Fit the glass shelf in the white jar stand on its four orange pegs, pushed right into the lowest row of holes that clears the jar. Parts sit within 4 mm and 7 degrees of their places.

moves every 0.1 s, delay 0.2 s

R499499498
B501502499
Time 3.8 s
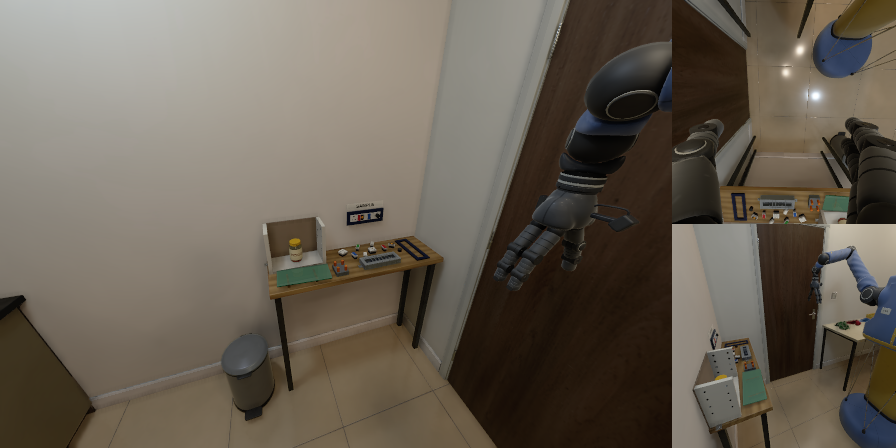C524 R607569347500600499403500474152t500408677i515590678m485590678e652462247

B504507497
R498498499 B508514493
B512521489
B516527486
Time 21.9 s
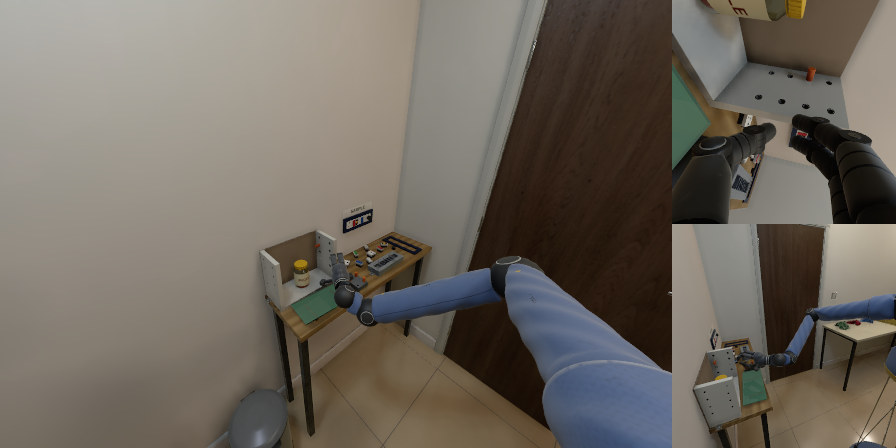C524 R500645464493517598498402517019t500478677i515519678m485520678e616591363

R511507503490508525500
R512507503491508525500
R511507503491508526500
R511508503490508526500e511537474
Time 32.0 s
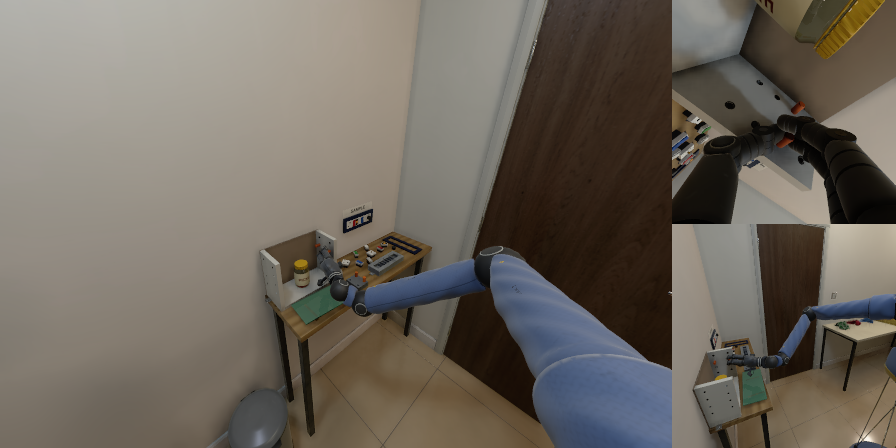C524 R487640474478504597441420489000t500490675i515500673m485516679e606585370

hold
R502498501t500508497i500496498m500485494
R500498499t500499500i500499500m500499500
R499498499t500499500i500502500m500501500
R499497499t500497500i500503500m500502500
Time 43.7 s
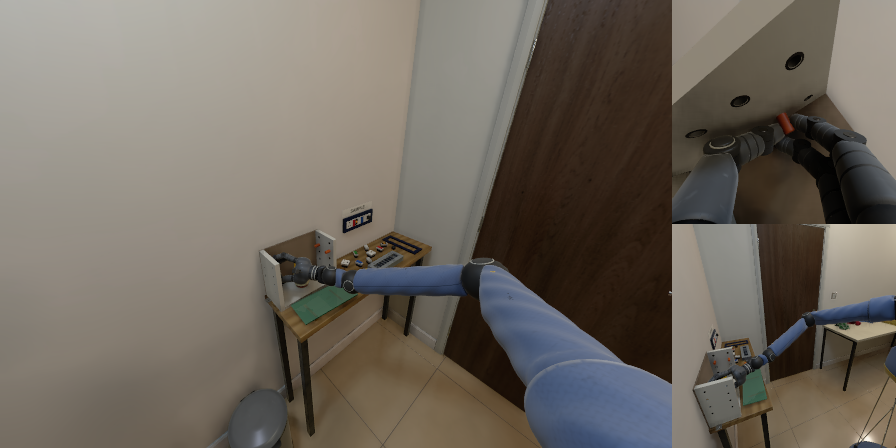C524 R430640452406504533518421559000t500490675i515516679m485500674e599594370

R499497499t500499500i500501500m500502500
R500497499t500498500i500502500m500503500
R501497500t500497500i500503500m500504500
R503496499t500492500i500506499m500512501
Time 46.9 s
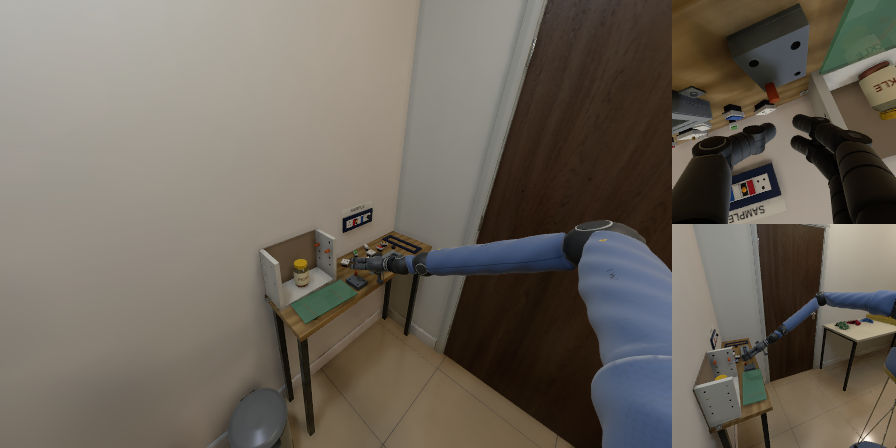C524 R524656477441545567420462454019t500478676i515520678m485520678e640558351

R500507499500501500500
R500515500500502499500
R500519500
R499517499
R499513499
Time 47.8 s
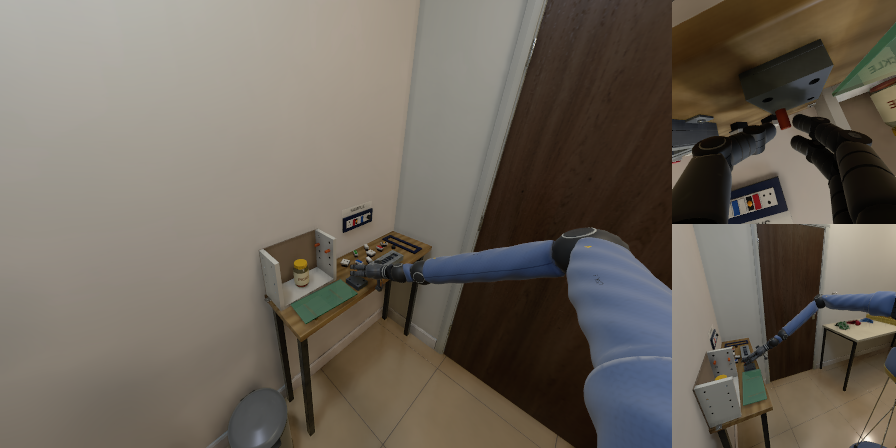C524 R524667477442545568419462456019t500478676i515520678m485520678e637564353

hold
R500499498t500505500i500495500m500495500
R500500498
Ri500494500m500495500
Rt500505500i500494500m500495500
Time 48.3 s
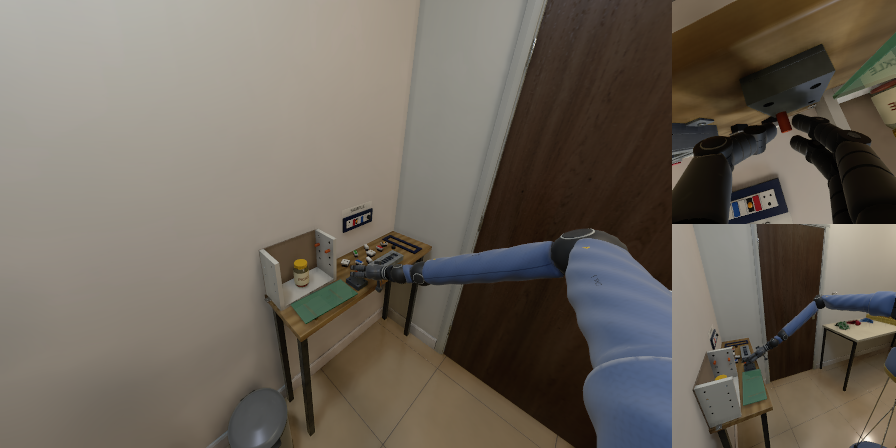C524 R524667477442545568419463456012t500482676i515517678m485517678e637564353

Ri500499500m500495500
Rt500499500m500495500
Rt500499500m500495500
R499496499t500502500i500497499m500499500
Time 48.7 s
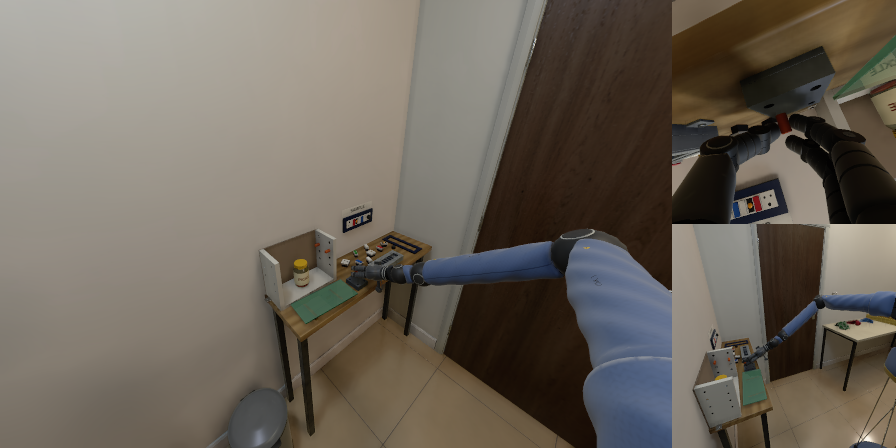C524 R524667477442545568419463456007t500484677i515516679m485511678e637564353

R499488498t500511496i500490496m500494497
R500478498500500501500t500520491i500483493m500488494
R502466496494501507500t500524487i500479490m500484491
R502460493488501512500t500521489i500478490m500488494
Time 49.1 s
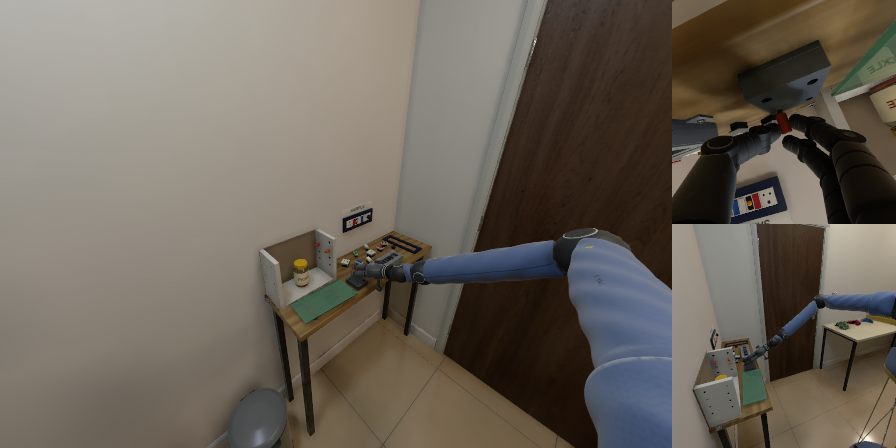C524 R524663476442545568419462456000t500488676i515515678m485505676e639562351

R489467485484501516500i500476490
R474479478482501519500t500519491e502502498
R464488474480501520500e497506503
R462491473480501520500i500475489e496510503
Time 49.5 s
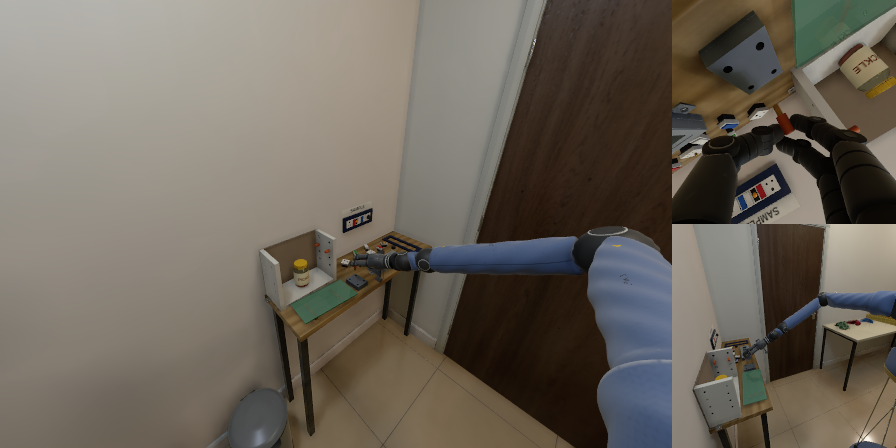C524 R519651471433544560430436469000t500489675i515516679m485500673e643561348

R462493472481501520500e496514503
R463489472481501520500
R462492471481501520500
R462490472481501521500
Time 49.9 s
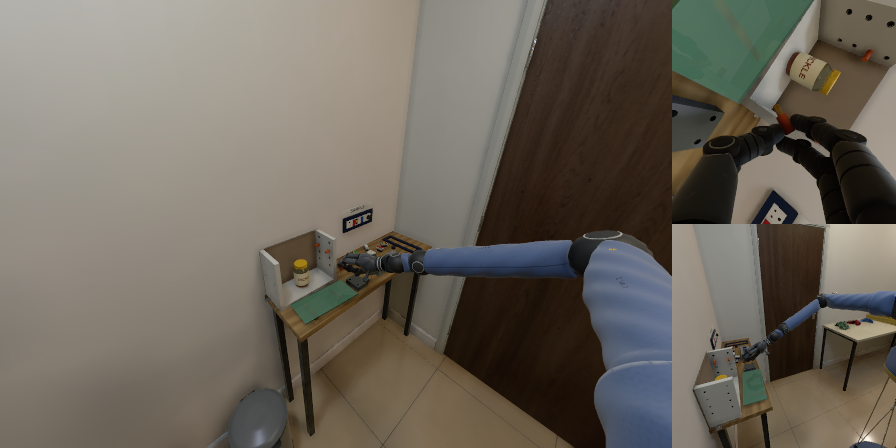C524 R503647459422539549452413493000t500490675i515516679m485500673e642564349

R462492472481501520500e493519504
R462492472481501520500e491520505
R461491472481501521500e490523505
R462492472481501520500e488527505
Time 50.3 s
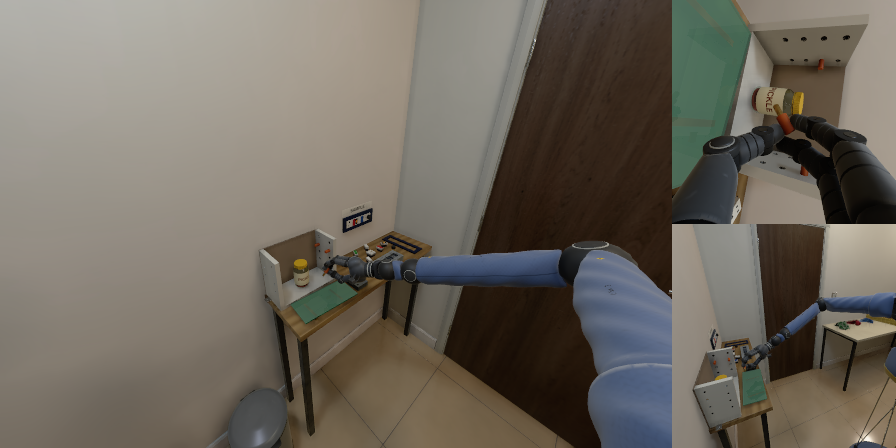C524 R486643448413527542480404521000t500490675i515516679m485500673e640572350

R462492471482501520500e488529504
R462493472482502520500e485530505
R460494480484502518500e480530508
R458494490487501514500e474527512
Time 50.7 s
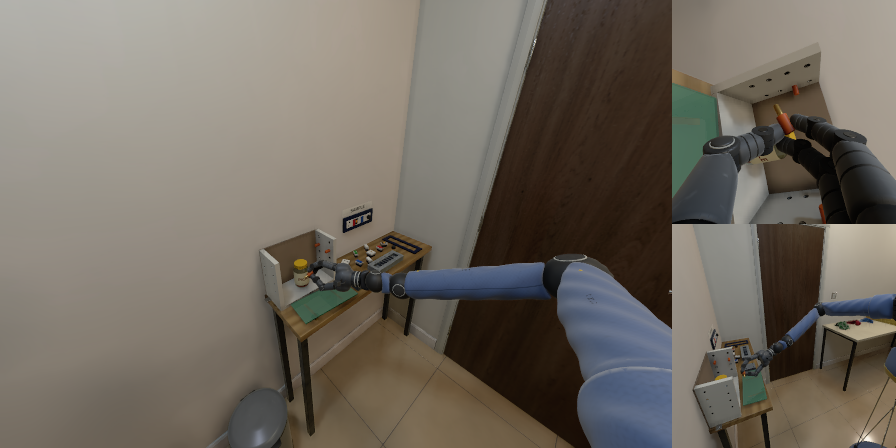C524 R470640436409512539509413548000t500490675i515516679m485500673e635583352

R463498503493500508500e472520514
R470499512498500503500e474512514
R479500513e479508511
R485500509t500518491i500474488e485505508
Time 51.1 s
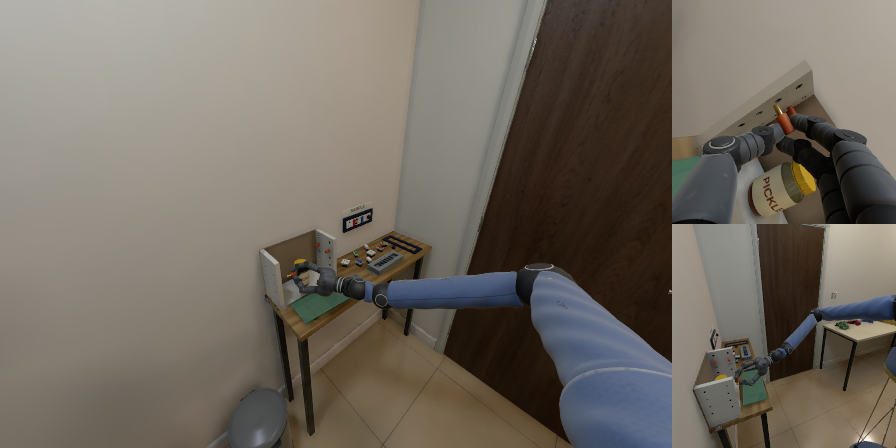C524 R454639437408504539521421558000t500490675i515516679m485500673e624591358

R493499504
hold
hold
hold
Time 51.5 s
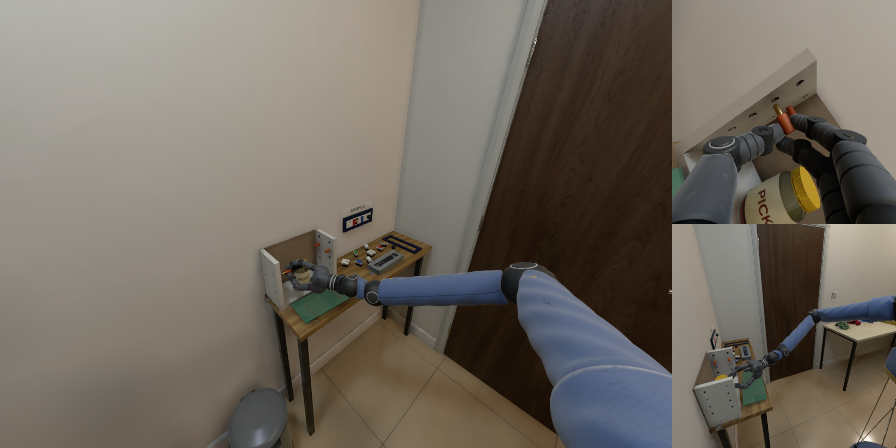C524 R450640440408504539521421558000t500490675i515516679m485500673e620591360

R494498499499500501500
R489497499
R489498498499499500500
R494498498
R497497498500500500500
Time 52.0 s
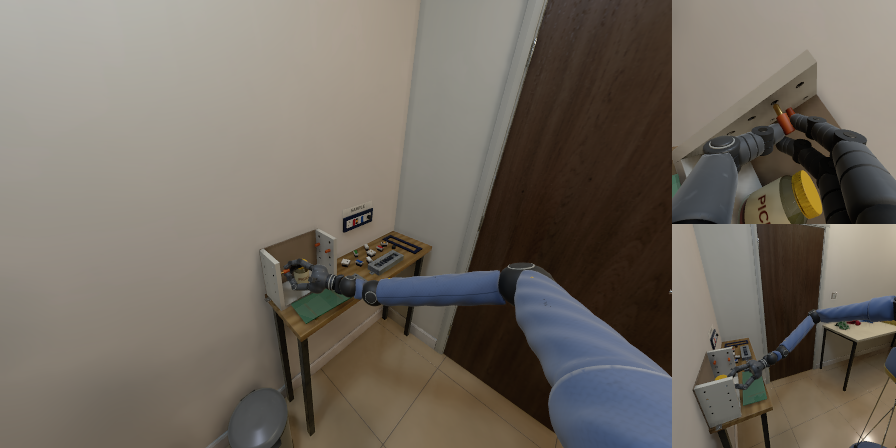C524 R448639440408503538522422559000t500490675i515516679m485500673e618592361

R498497498
R497499499
R496500500
R497500499
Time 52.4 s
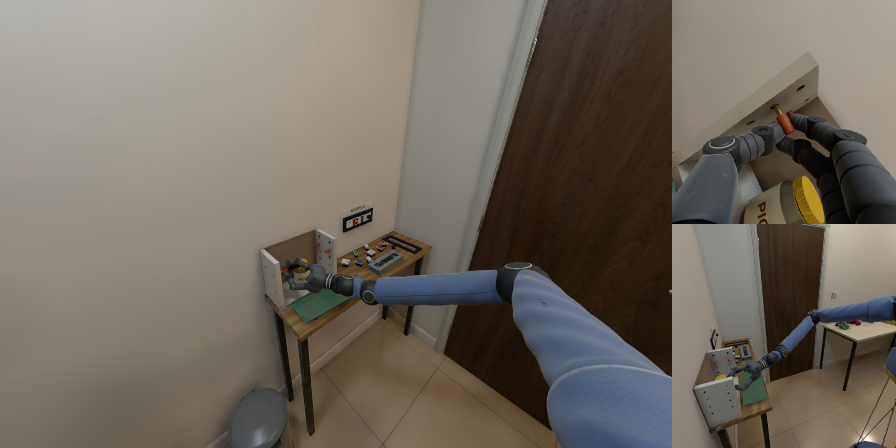C524 R447639440408504538521422559000t500490675i515516679m485500673e617592362

R499500497
R499499496t500517492i500473487
R498498495
R496498495
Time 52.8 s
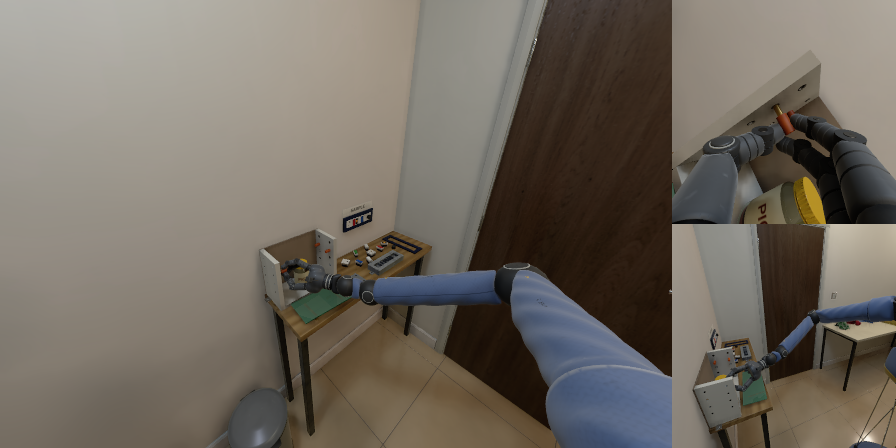C524 R446639440408504538521422559000t500490675i515516679m485500673e617593362

R495498495
R495498496
hold
hold
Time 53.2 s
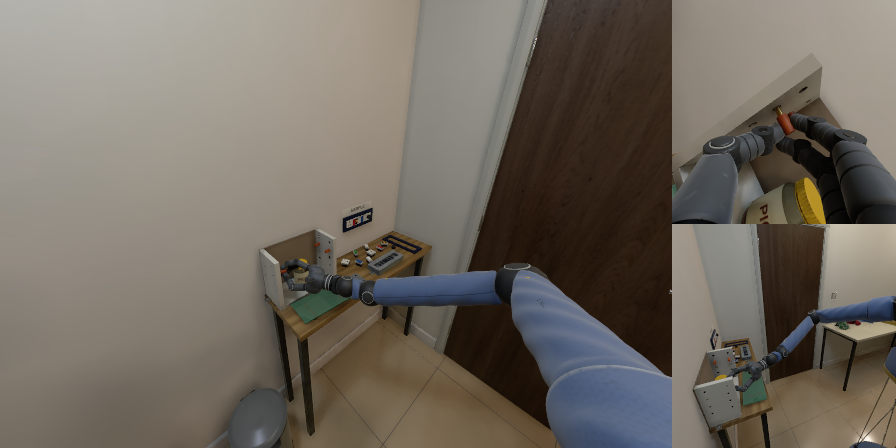C524 R445639439408504538522422559000t500490675i515516679m485500673e617593362

hold
R496498496
R494498494
R493498494e496499502
R493498494
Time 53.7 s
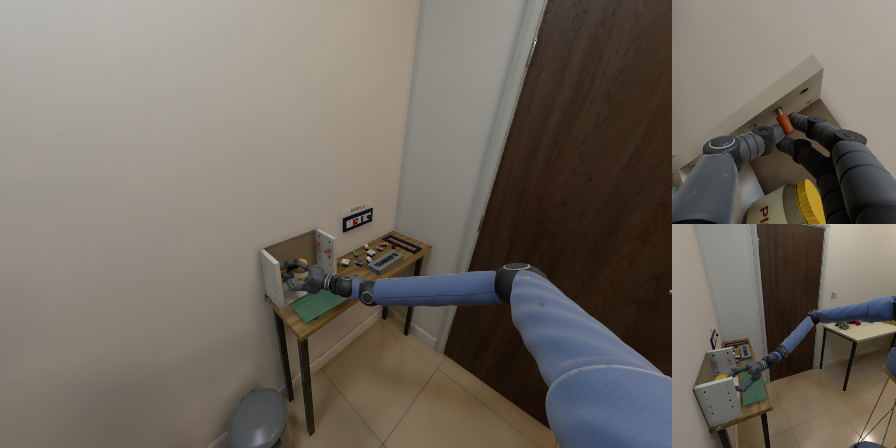C524 R445639438408504538522422559000t500490675i515516679m485500673e616593362

R493498493
R493499493
R495498495
hold
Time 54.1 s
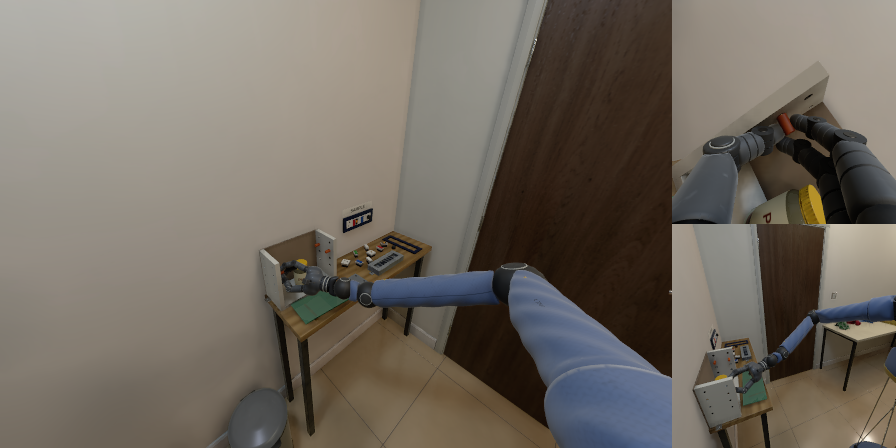C524 R443640437408504539522422559000t500490675i515516679m485500673e615593362

Rt500516493i500471486
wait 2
R497498497t500508497i500485494m500496498
R498498498t500500499i500499500m500499500
R499498499t500499500i500501500m500501500
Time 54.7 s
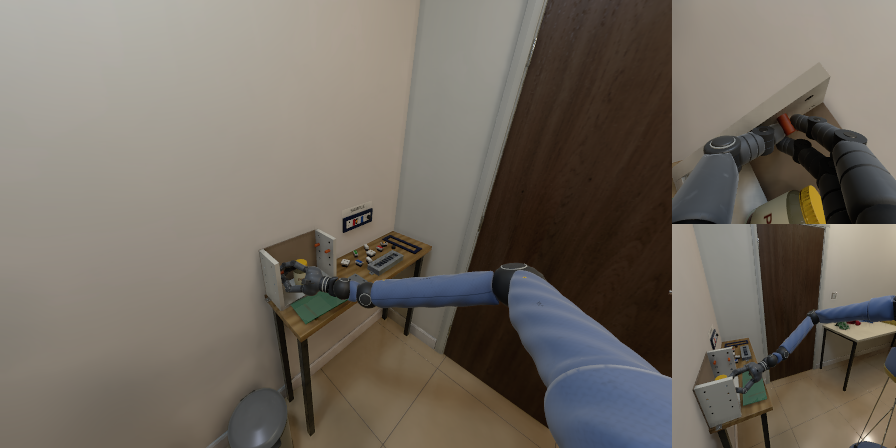C524 R443640437408504538522422559000t500490675i515517679m485500674e615593362

R500497500t500497500i500502500m500503500
R503496502t500496500i500503500m500504500
R506496502t500491500i500507499m500513501
R512497499t500480501i500514499m500523503
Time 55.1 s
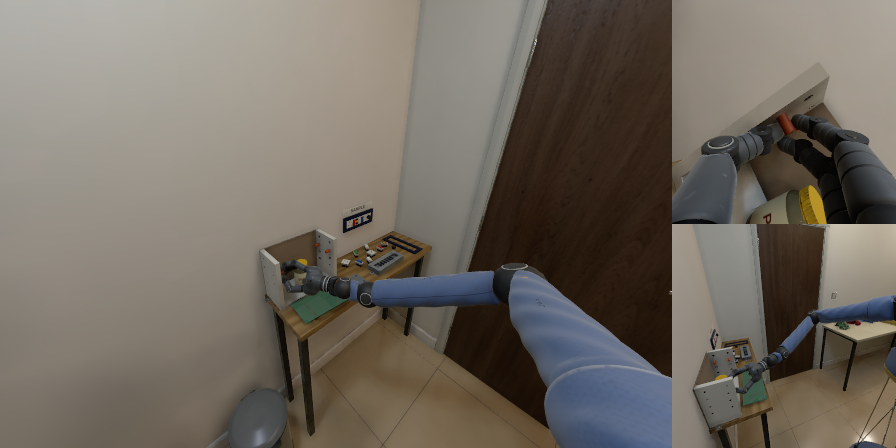C524 R444639437408504538521422559002t500486675i515519679m485503674e616593362

R520498494500500499500t500472500i500520499m500525503e516493493
R531499488498500494500t500472501i500524500m500528503
R538498484497499489500t500474500i500526500m500531502
R534499488495498483500t500479501i500523500m500530501
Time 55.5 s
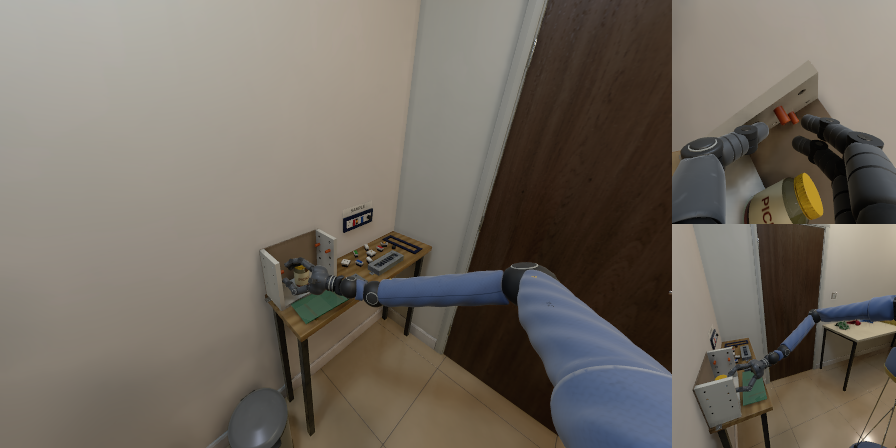C524 R453639435408507538519422560052t500459676i515539678m485529677e624589358

R524503495492497477500t500487500i500514499m500521500e515453499
R517504499491497474500e502449507
R516505500491498473500
R517505500491498472500
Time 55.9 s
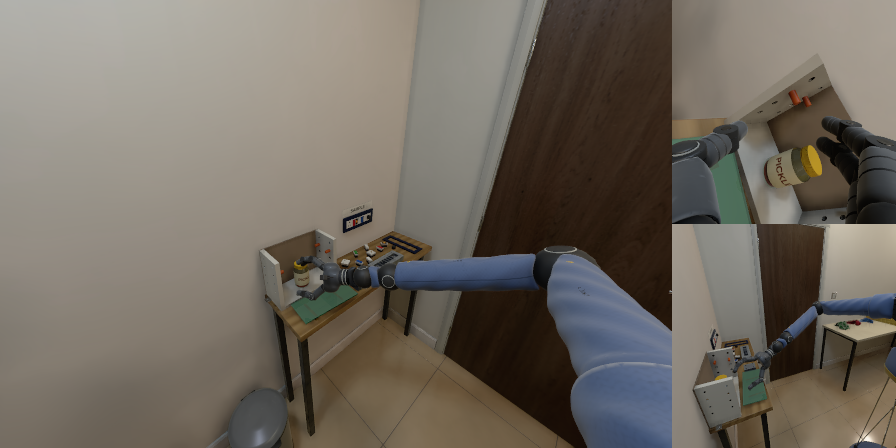C524 R465641432413537533495427568097t500439677i515560678m485558678e632571357

R517504500491498472500
R516504500491497472500e466454521
R516505500491497472500
R515505500491498471500
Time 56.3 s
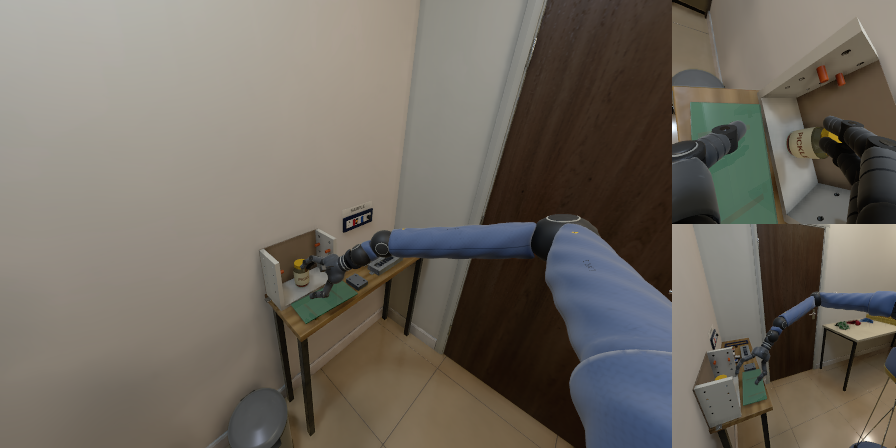C524 R473645432433570524467443575098t500439677i515560678m485559678e624553363

R515506500492498471500
R515505500492498472500e438463523
R515506500491498472500e432466522
R513505500492498474500e432473519
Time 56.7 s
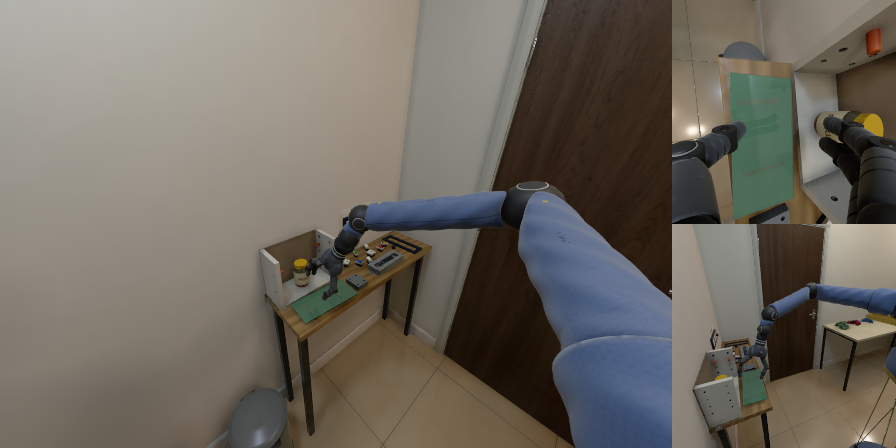C524 R482649432464593511447470579099t500439677i515561678m485559678e605537372

R511505500493499477500e436480515
R509503500495499482500e447488511
R505501499497499487500
hold
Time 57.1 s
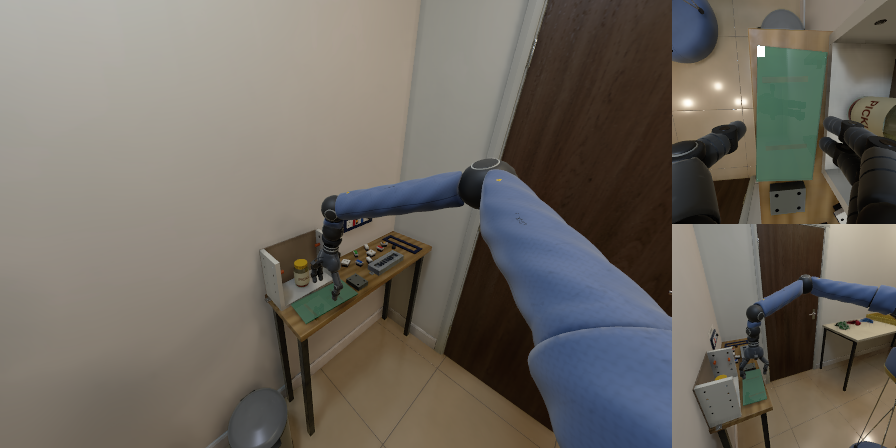C524 R489652432494600500440496580099t500439677i515561678m485559678e582528378

R499498498500500497500
hold
R499499499
hold
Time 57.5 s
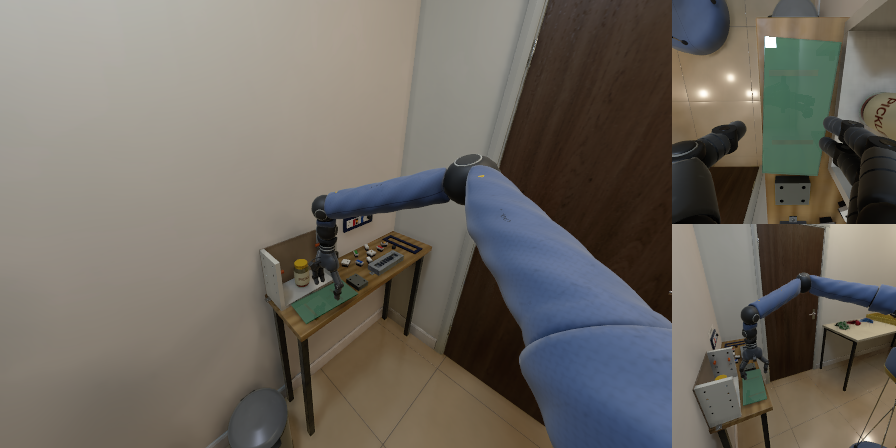C524 R489652432500600499440501580099t500439677i515561678m485559678e577527379

hold
Ri500508500m500510500
Ri500510500m500512500
Ri500509500m500511500
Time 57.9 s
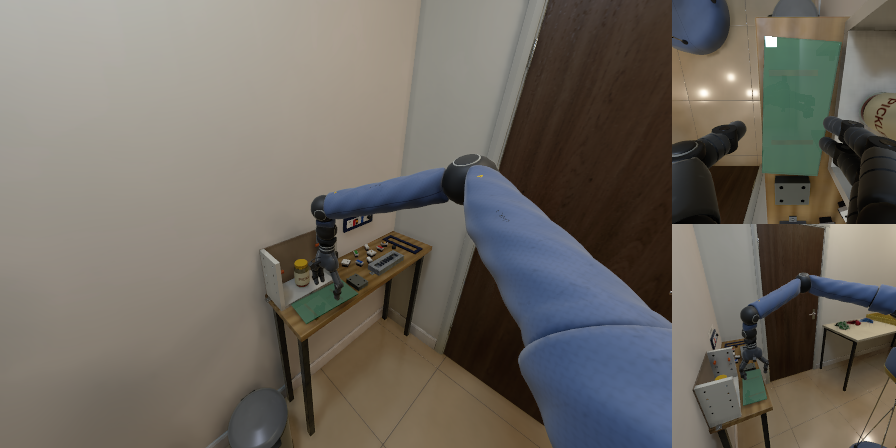C524 R489652432500600499440501580100t500439677i515562678m485561678e576527379

Ri500508500m500509500
Ri500507500m500508500
Ri500506500m500508499
Ri500506500m500507499
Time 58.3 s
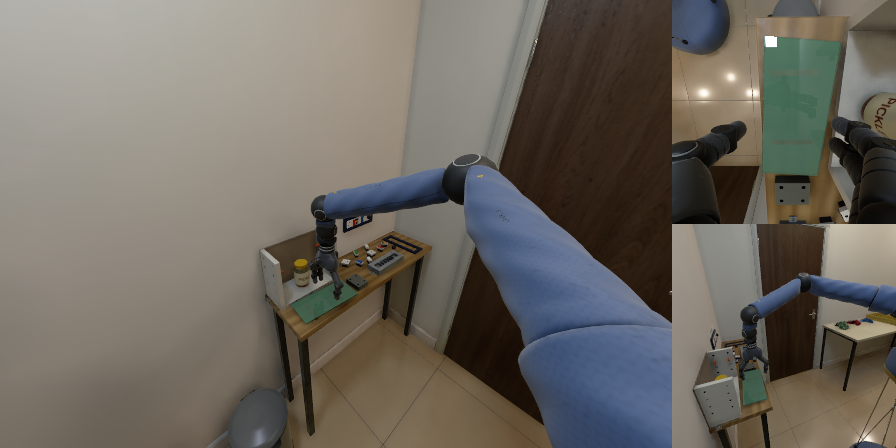C524 R489652432500600499440501580112t500439677i515573678m485575679e576527379

Ri500506500m500507499
Ri500506500m500506500
Ri500506499m500505499
Ri500506499m500506499
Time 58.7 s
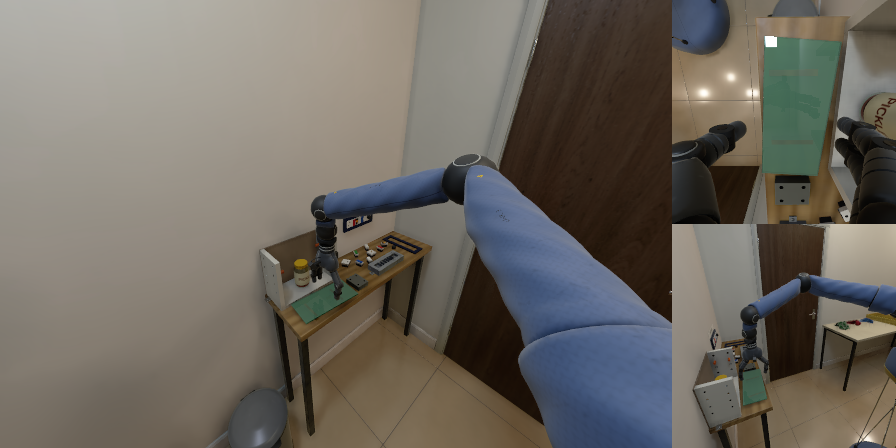C524 R489652432500600499440501580121t500439676i515581678m485584678e576527379

Ri500506499m500506499
R500499499i500505499m500505499
R500506499i500505499m500505499
R500515499i500505499m500505499
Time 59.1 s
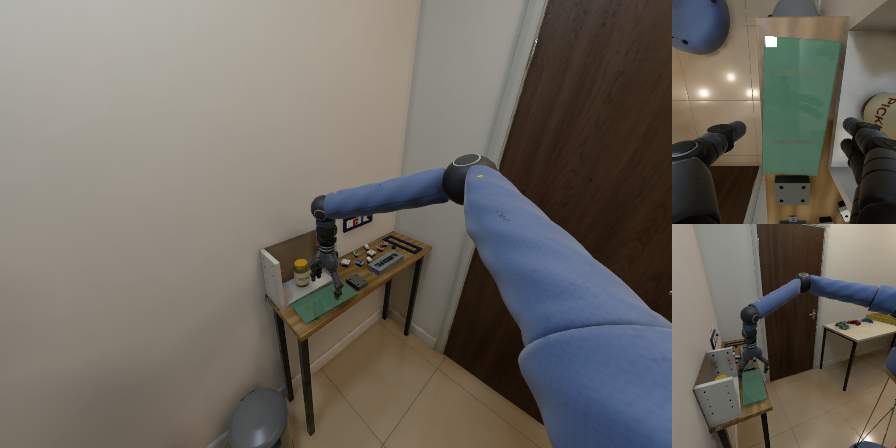C524 R489653432500600499440501580128t500439676i515588677m485591676e576527379

R501521500i500505499m500505498
R501524500500501500500i500505499m500506498
R500523499i500505498m500505498e494516504
R500521498i500505498e495513503
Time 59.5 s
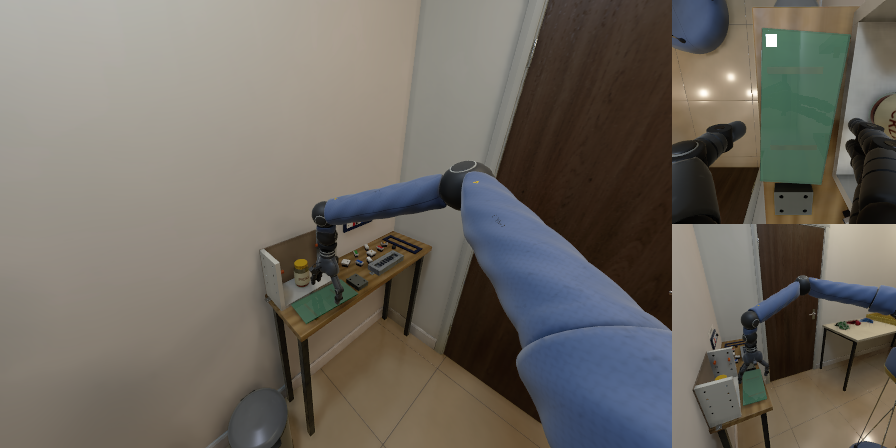C524 R490661432501600499440501580134t500439676i515595675m485597675e576533380

R499515498i500505498
R499511499
R500509499
R500508499
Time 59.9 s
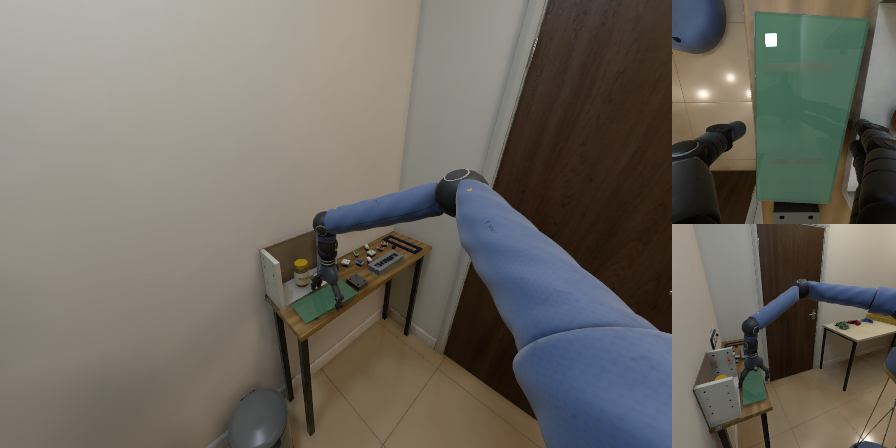C524 R490669432500600499440501580139t500439676i515601673m485600673e574537381

R499504499
R499500499
hold
hold
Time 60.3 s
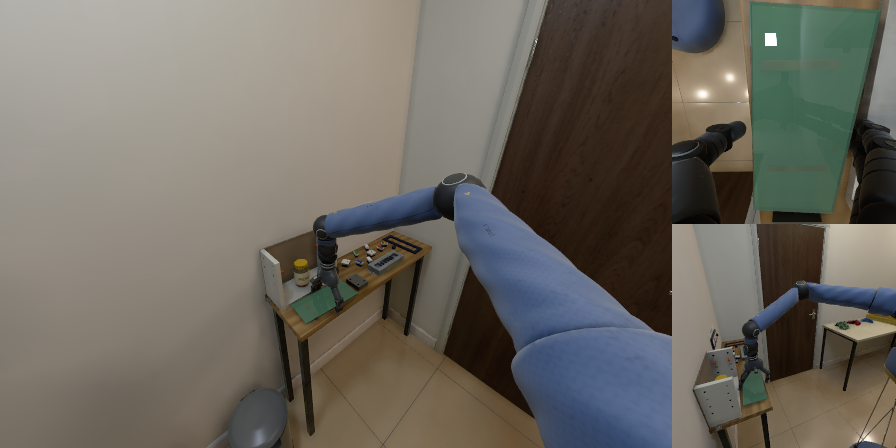C524 R490672432500600499440501580139t500439676i515601673m485600673e574539381

hold
Rt500502499i500493503m500493503
Rt500522501i500492503
Rt500523500m500493502
Rt500523500i500493502m500494502
Rt500523498i500492503m500493502
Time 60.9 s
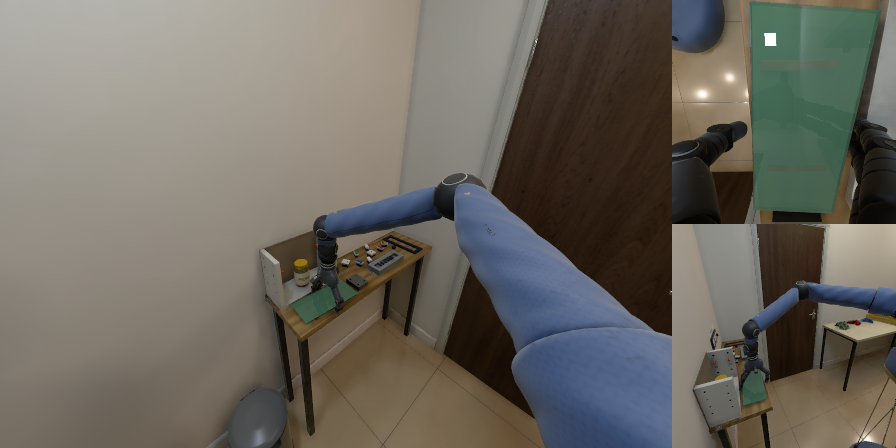C524 R490672432500600499440501580124t500449677i515596675m485596675e574538381

Rt500523497i500490503m500491503
Rt500523497
Rt500523497i500488505
Rt500523497
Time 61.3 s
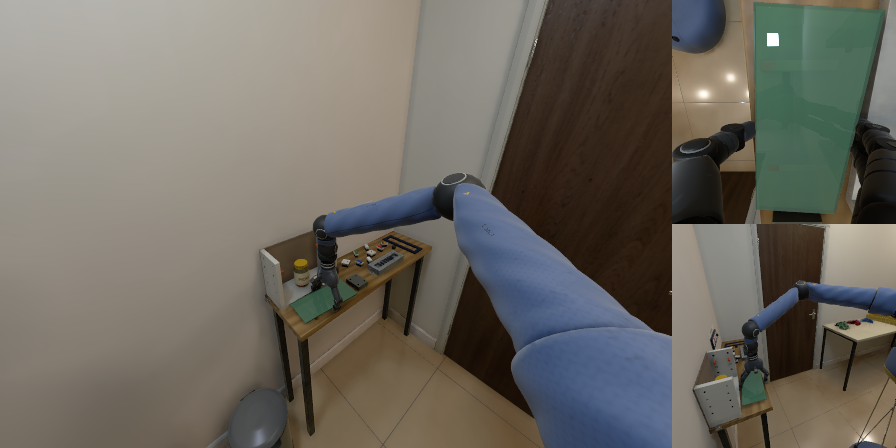C524 R490672432501600498440502580121t500455678i515599673m485600673e574538381

hold
hold
R499489499
R499478499
R499464499500499502500e508483496
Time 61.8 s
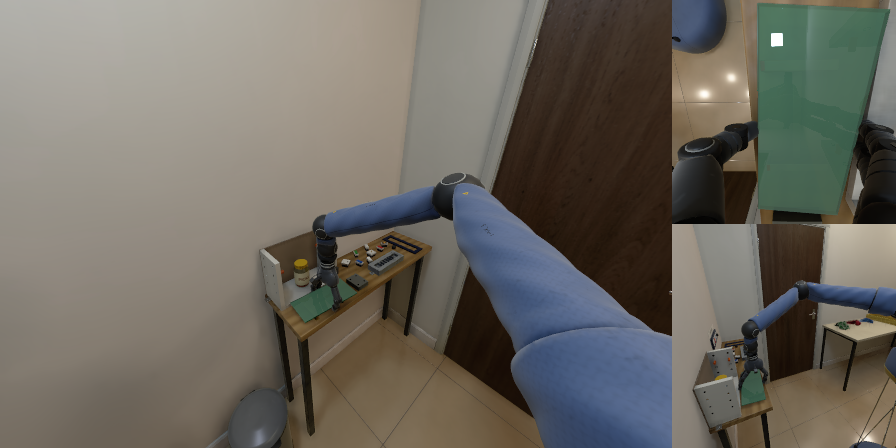C524 R490671432501600498440502580121t500458680i515602672m485602671e574538381

R499453498498499502500e507478495
R499448498497498503500e507479495
R498450497496498504500e507481495
R498452498495498505500e506482495
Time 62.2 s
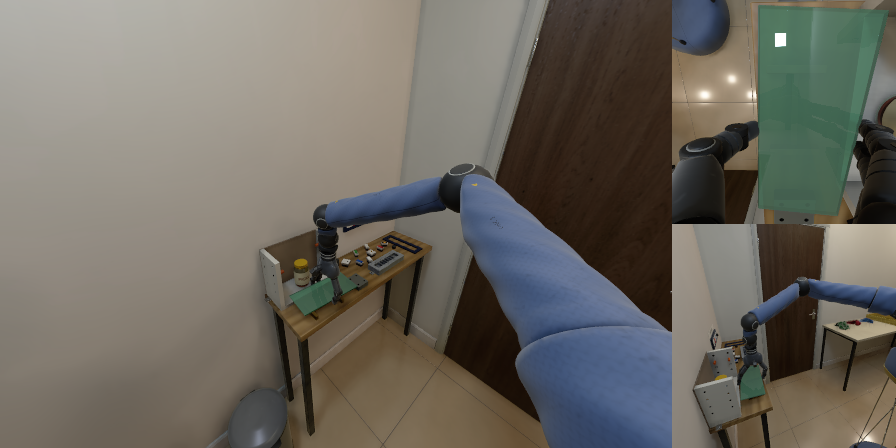C524 R490656432499600496439502579121t500458680i515601672m485602671e577529378

R498452499495498505500e506481494
R498453498495498505500
R497455498495497504500
R496464497496498504500e496482496
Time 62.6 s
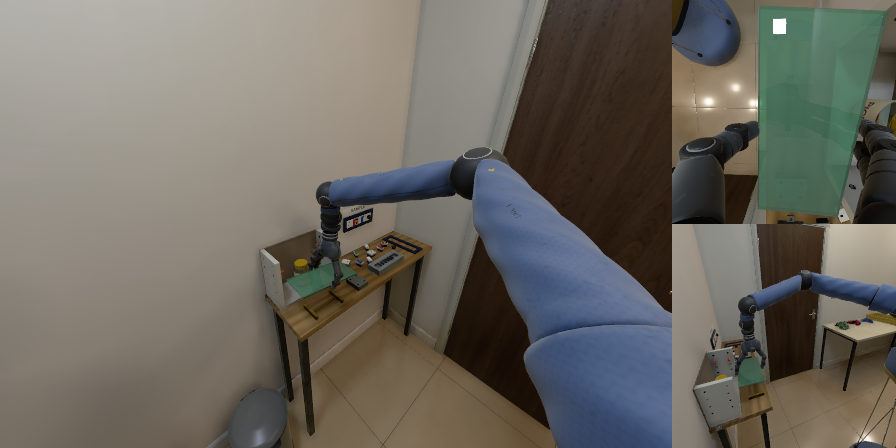C524 R489637432492599489437503577121t500458680i515601672m485602671e581520376

R495473497497498504500e494479495
R497485498498499502500e495488497
Re496498500
hold
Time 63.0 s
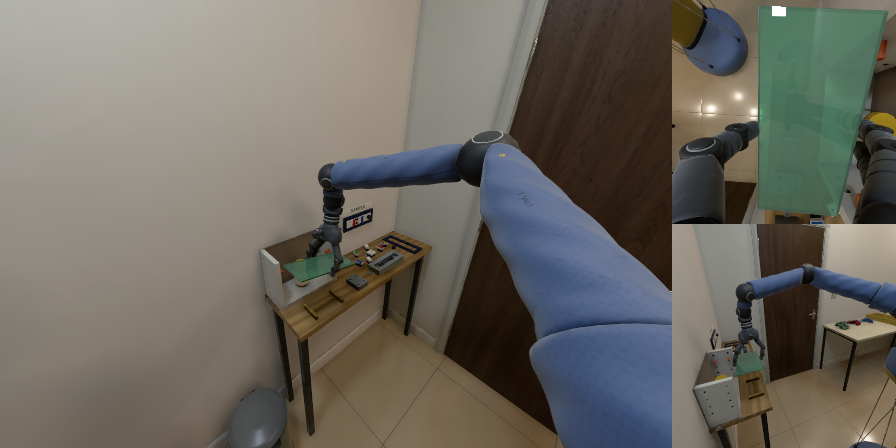C524 R488624431487598483434504575121t500458680i515601672m485602671e580512374

hold
R494496506500500501500
R487496514499500501500
R481496520
